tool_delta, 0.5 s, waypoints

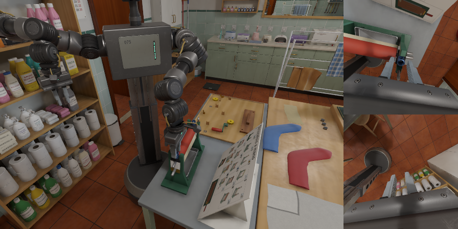R -488 384 707, 0 100 0, -70 0 -71, 24. L 4 560 560, 0 100 -1, -40 0 -92, 35. Base. Camera 1614, -1 55 83, 100 3 0

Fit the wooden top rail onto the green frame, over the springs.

R500500500500500500500 L534432425500500522510 B500500500
